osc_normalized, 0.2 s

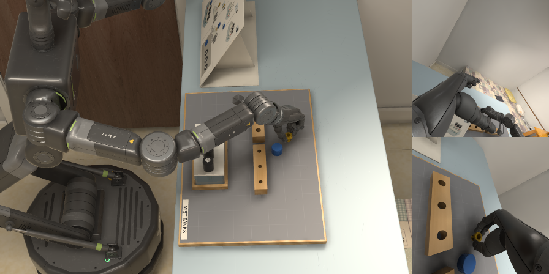R 725 -132 43, 15 -14 -98, 67 74 0, 16, tips 15 29 125, 24 60 126, 6 60 125, -9 40 60, -21 39 54. L 573 215 415, 20 -95 -24, -97 -22 5, 96, tips 15 12 123, 21 -106 124, 4 -106 125, -13 -107 122, -28 -104 102. Base. Camera 559 -1422 1637, -4 63 -77, 100 -2 -7

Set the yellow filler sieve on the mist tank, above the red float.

[0.003, -0.001, 0.037, 0.000, 0.000, 0.000, 0.97, 0.005, 0.007, -0.006, 0.000, 0.000, 0.000, 0.000, 0.000, 0.000, 0.000, 0.003, -0.009, -0.001, 0.004, -0.008, 0.000, 0.000, 0.000, 0.000, 0.000, 0.000, -1.00, 0.000, 0.000, 0.000, 0.000, 0.000, 0.000, 0.000, 0.000, 0.000, 0.000, 0.000, 0.000, 0.000, 0.000, 0.000, 0.000, 0.000, 0.000]
